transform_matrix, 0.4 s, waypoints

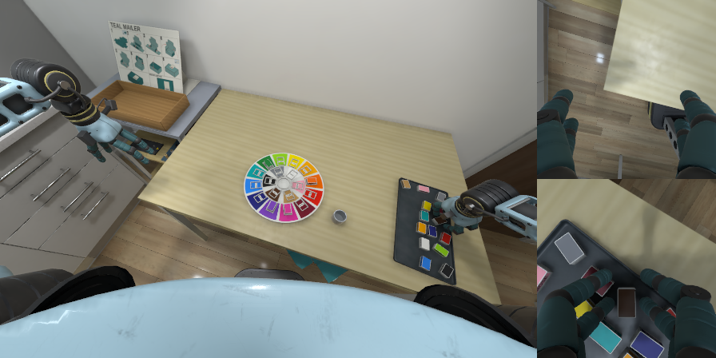R 356 -586 32, 13 -40 -91, -95 -31 0, 30, tips 19 -23 131, 19 23 131, -19 23 131, -19 -22 131. L 439 443 195, 0 0 -100, 0 -100 0, 112, tips 19 66 131, 19 -66 131, -19 -66 131, -19 66 131. Base. Camera 121 3 610, 52 3 -85, 5 -100 0
right matrix: 0.278 -0.952 0.128 0.356 -0.863 -0.306 -0.402 -0.586 0.422 0.001 -0.907 0.032; gripper: 0.030; thumb: 0.019 -0.023 0.131; index: 0.019 0.023 0.131; middle: -0.019 0.023 0.131; ring: -0.019 -0.022 0.131
left matrix: 1.000 0.000 -0.002 0.439 0.000 -1.000 0.001 0.443 -0.002 -0.001 -1.000 0.195; gripper: 0.112; thumb: 0.019 0.066 0.131; index: 0.019 -0.066 0.131; middle: -0.019 -0.066 0.131; ring: -0.019 0.066 0.131
base: 0.000 0.000 0.000

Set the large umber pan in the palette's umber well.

right matrix: 0.279 -0.952 0.127 0.356 -0.864 -0.307 -0.398 -0.586 0.418 0.001 -0.908 0.029; gripper: 0.022; thumb: 0.019 -0.018 0.131; index: 0.019 0.018 0.131; middle: -0.019 0.019 0.131; ring: -0.019 -0.017 0.131
left matrix: 1.000 0.000 -0.002 0.439 0.000 -1.000 0.000 0.443 -0.002 0.000 -1.000 0.195
